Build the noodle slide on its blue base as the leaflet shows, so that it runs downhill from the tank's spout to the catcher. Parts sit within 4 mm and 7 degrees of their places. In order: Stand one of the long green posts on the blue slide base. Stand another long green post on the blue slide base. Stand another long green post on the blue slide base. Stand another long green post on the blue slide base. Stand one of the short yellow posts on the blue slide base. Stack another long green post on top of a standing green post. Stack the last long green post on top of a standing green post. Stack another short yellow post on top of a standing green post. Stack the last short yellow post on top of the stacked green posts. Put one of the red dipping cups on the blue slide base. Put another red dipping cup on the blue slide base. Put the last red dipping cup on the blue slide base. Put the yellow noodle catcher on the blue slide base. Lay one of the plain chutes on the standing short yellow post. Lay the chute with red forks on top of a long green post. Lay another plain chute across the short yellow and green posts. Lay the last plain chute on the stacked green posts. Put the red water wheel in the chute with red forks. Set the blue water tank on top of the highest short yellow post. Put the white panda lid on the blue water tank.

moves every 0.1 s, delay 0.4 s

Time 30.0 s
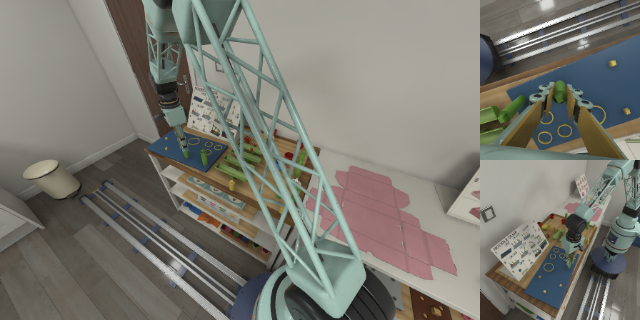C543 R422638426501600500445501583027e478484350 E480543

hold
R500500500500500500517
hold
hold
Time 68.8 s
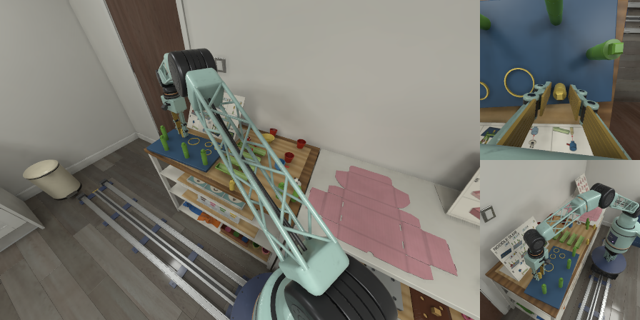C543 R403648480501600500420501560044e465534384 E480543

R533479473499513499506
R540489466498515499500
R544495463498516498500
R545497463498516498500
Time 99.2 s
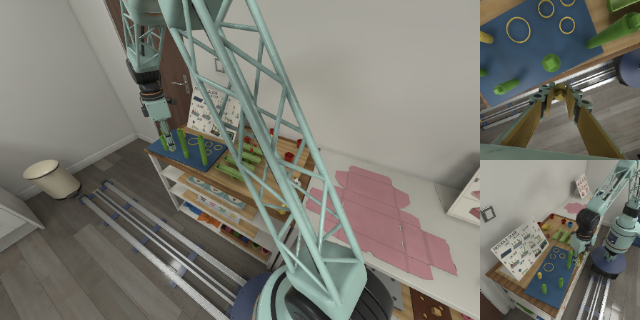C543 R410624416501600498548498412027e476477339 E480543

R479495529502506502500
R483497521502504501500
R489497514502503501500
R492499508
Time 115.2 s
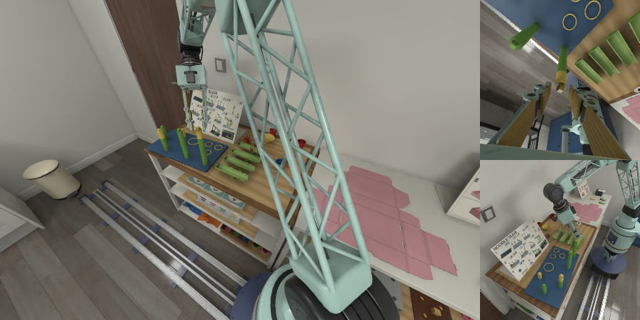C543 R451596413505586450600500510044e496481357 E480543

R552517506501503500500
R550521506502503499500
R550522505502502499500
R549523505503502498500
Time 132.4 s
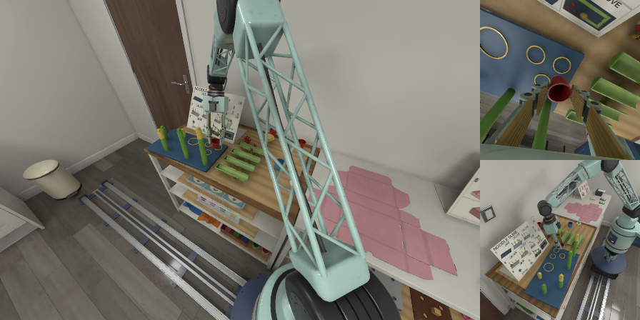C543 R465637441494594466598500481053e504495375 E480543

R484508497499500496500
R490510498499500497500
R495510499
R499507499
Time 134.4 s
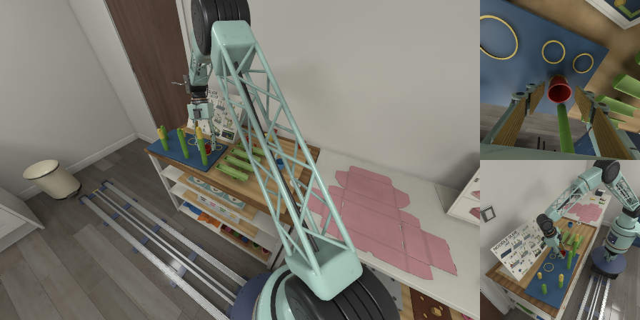C543 R451646437507593463597485481073e488506378 E480543

R505468501502501499500
R522470502503502498500
R540478505504504498500
R553489507505505498500
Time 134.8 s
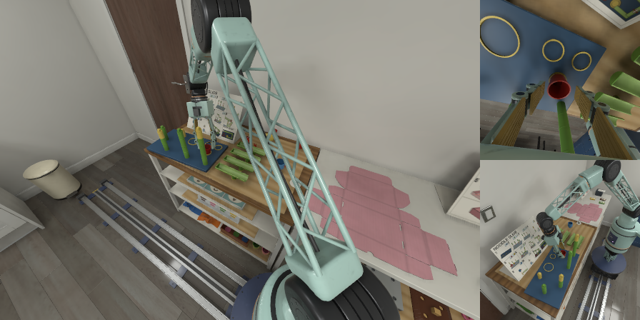C543 R451642437507593463597485481073e489504377 E480543

R556497508505505498500
R556502508505504497500
R557504508505504497500
R557502507506504497500
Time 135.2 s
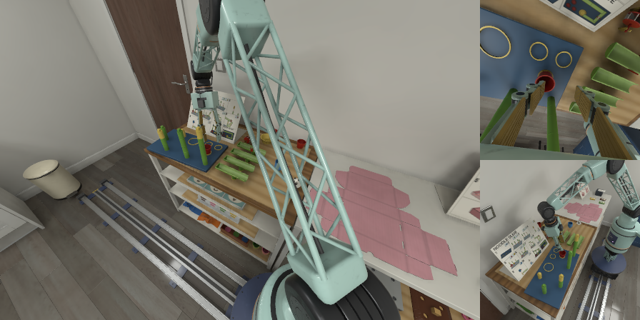C543 R459632439508594468596484477073e495495372 E480543

R557503508506504497500
R556502507506505497500
R556503508507505497500
R557503507507504497500
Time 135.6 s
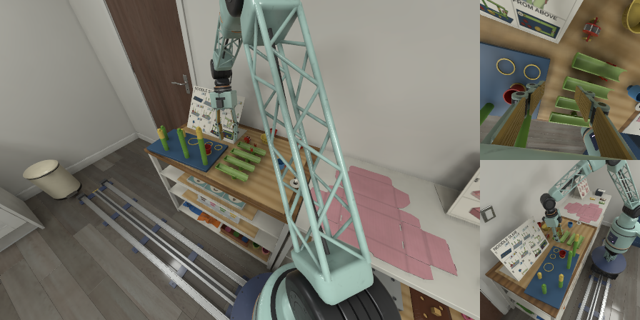C543 R486632442507597475594485468073e509487369 E480543

R557503508506504497500
R557503508506504497500
R557502508507505497500
R557502507507505497500
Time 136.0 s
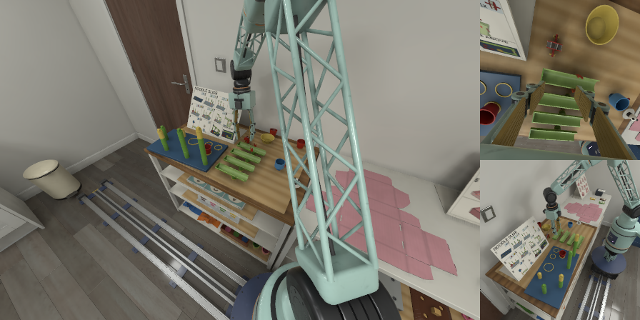C543 R510633446508598483591486460073e522481367 E480543

R556503508507505497500
R556503508506504498500
R556502508506504498500
R557504508506505498500
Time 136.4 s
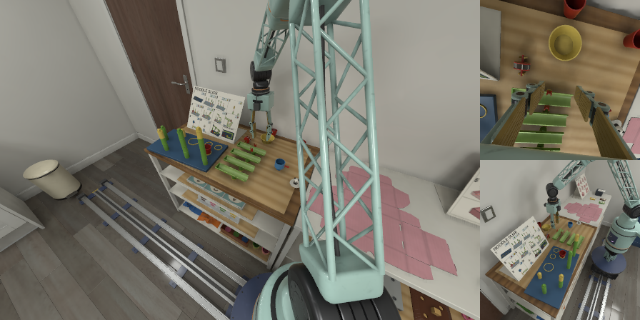C543 R534634449509599491587488453073e534477365 E480543

R556503508507505498500
R557503509507505498500
R556502508507504498500
R553503507506504498500
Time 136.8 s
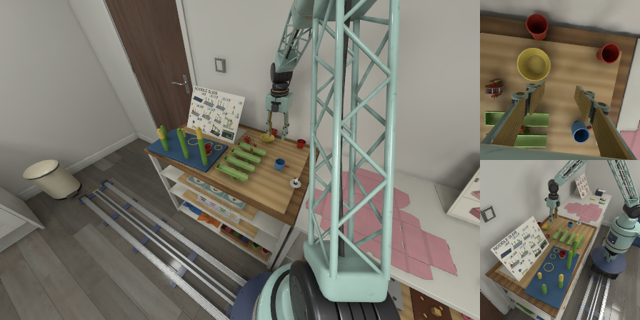C543 R558635452509600498584492446073e546475363 E480543

R548503506505504498500
R539505506505504498500
R530508505504503498500
R518509503503502498500
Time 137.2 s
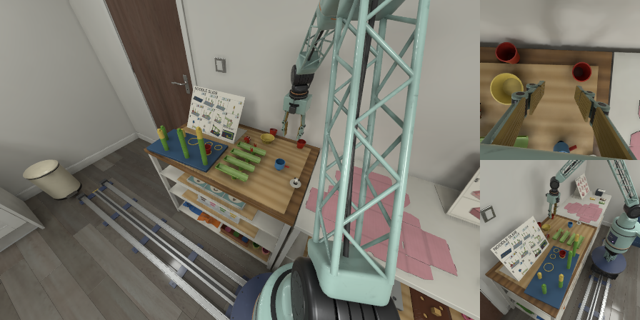C543 R579636455510599506580496440073e559475361 E480543

R509510502502501499500
R502506501
R501503500
hold
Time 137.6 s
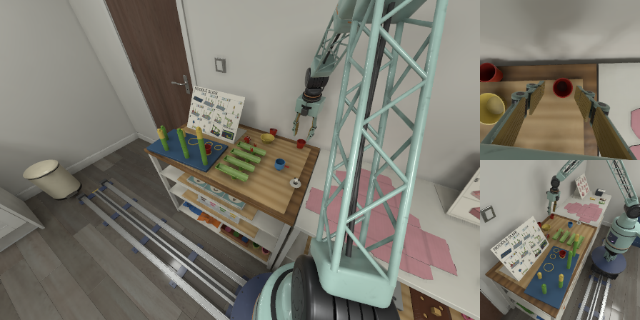C543 R596638457510599511577499436073e568476362 E480543

hold
R499506499
R499512497500501499500
R499517497
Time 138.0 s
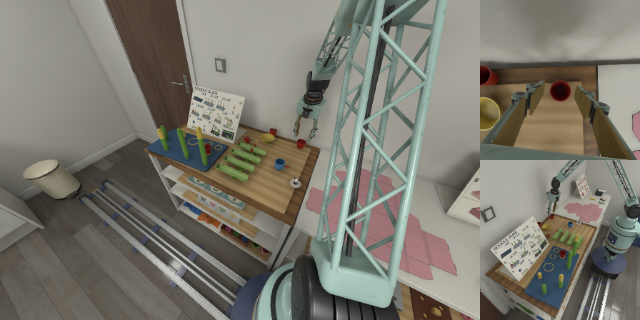C543 R599641458511599513576500435073e570477362 E480543

R499517499
R500514500
R500510500
R500505499
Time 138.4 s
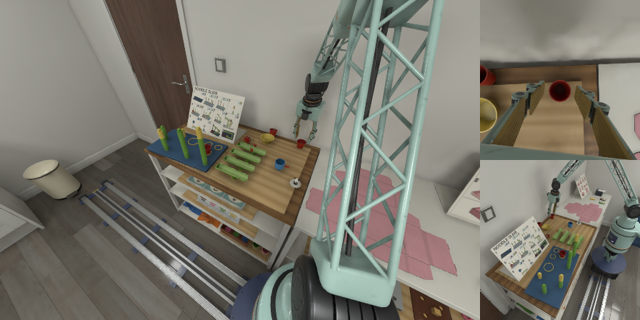C543 R598644457512598513576499435073e569478363 E480543

R500502500
hold
R500499500500500500477
R500500500
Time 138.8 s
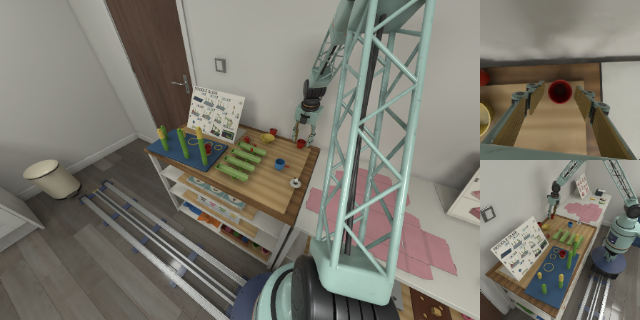C543 R598650457512598513576499435073e570481366 E480543

hold
hold
hold
hold
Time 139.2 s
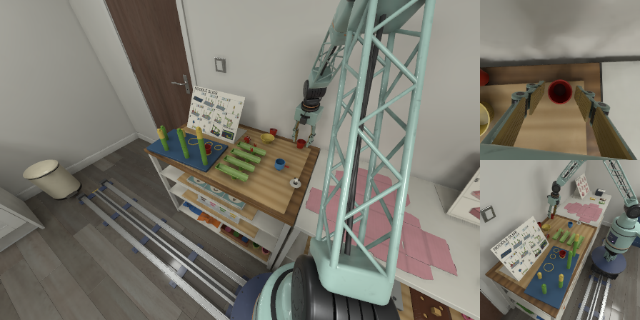C543 R598650457512598513576499435073e570481366 E480543

R500499500
R500494500500500501496
R498488500
R493480501500501501500
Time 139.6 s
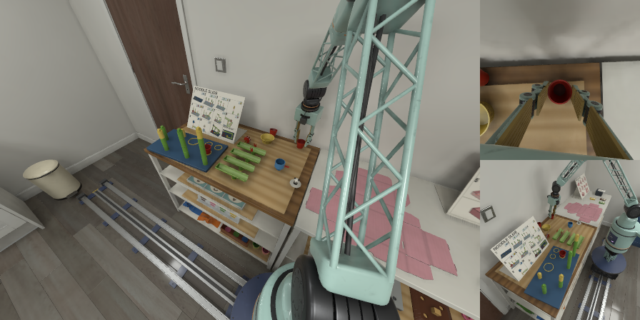C543 R598650457512598513576499435054e570481367 E480543

R486476502500502500500
R471477503500504500500
R457484504500505500500
R448490506499506499500
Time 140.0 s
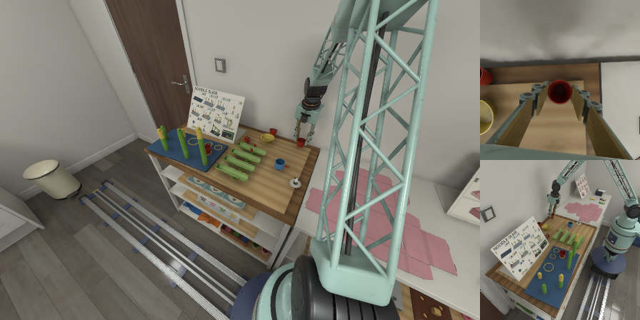C543 R598647457511598513576500435053e570480365 E480543

R446493507499506500500
R445495507500506501500
R445495506500505502500
R445495505500505502500
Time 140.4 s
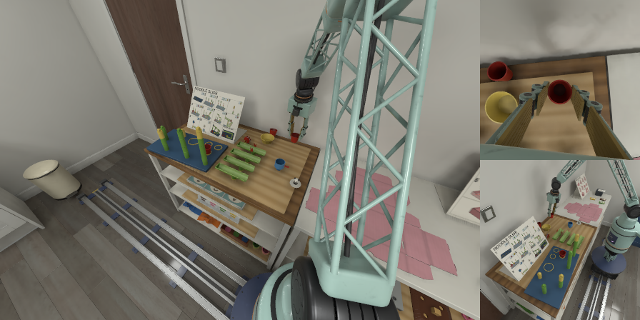C543 R584638458513598513571500430053e562475361 E480543

R445495504500506501500
R445495502500506501500
R445495502500506501500
R445496500500505502500
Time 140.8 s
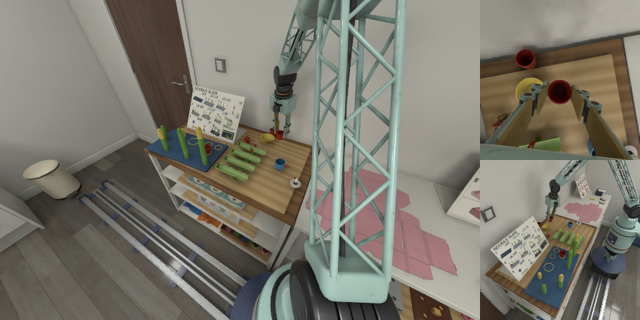C543 R561636461514598511565499424053e549475362 E480543

R445495497500505502500
R445494495500506501500
R445494494500506501500
R446495492499506501500
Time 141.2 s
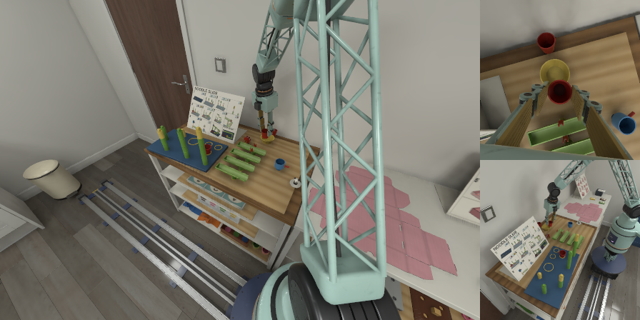C543 R537633462516598510557499418053e536475362 E480543

R446495490500506502500
R446495489500505502500
R446495488500505501500
R447497488499506501500
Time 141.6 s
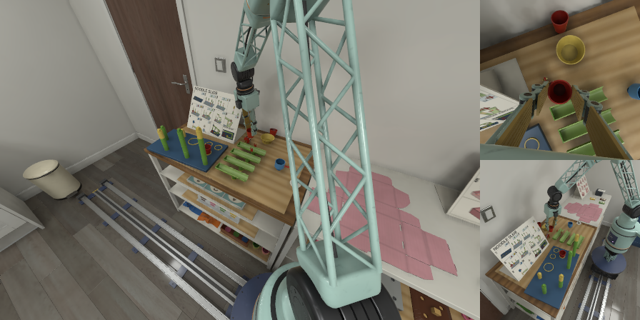C543 R514631459517598509550500413053e523476361 E480543

R448500488499506501500
R452506489499505502500
R459513490500505502500
R471519493500504502500
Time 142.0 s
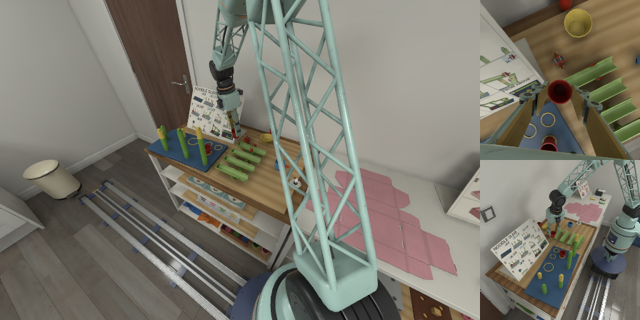C543 R491629455517598508543500410053e511476358 E480543

R482521496500503501500
R492519498
R497514499500501501500
hold
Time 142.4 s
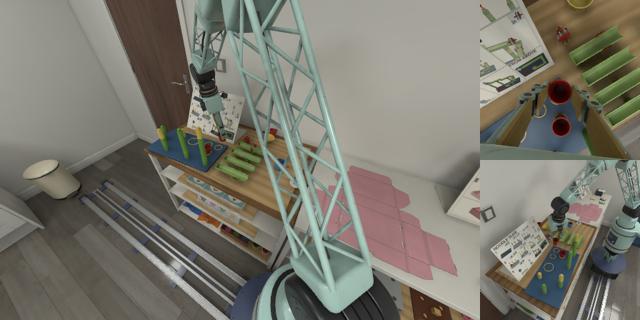C543 R472632450517598506535500406053e500480358 E480543

R501502500
R501500500
hold
R499500500
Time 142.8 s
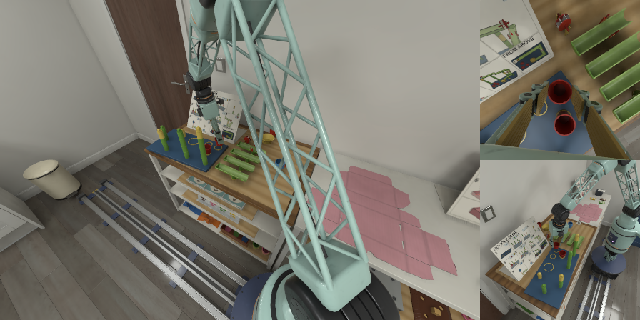C543 R468639449517598506533500406053e495484360 E480543

R496501498
R493503497
R494505498
R496507499
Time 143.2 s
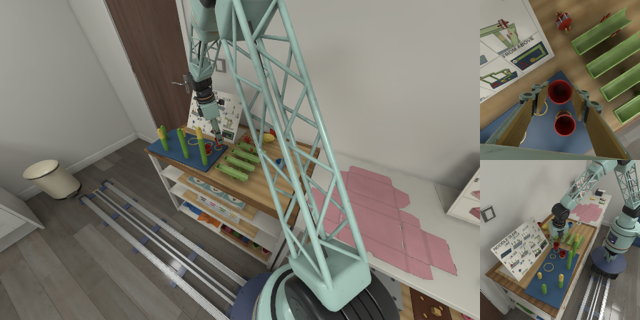C543 R469639449516598506533500406053e496484360 E480543

R498507499499500500500
R499506499
R500505500
R500506500
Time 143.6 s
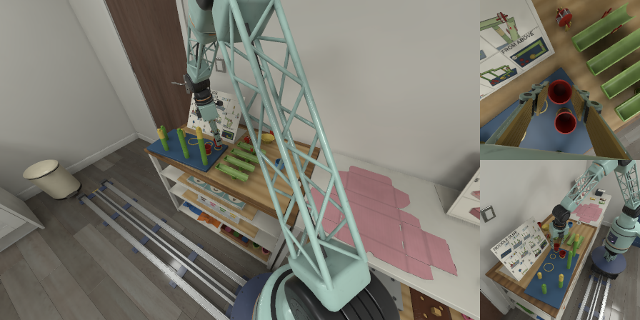C543 R466641448517598506533500406053e494484360 E480543

R500506500
R500505500
R500502500
hold
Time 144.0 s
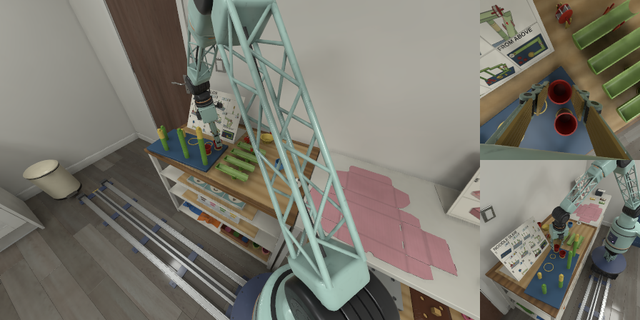C543 R466643448517598505533499406053e493486362 E480543

hold
R500501500500500500514
hold
hold
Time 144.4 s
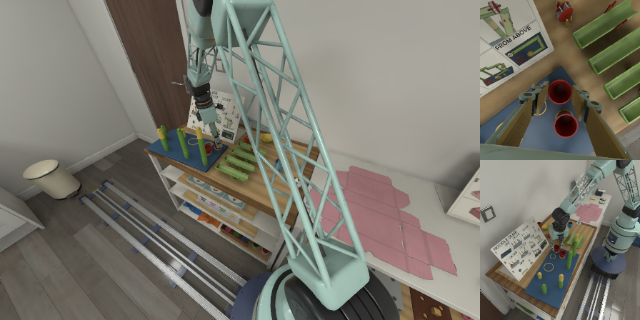C543 R466645448517598505533499406053e493487363 E480543

hold
hold
hold
R500496500
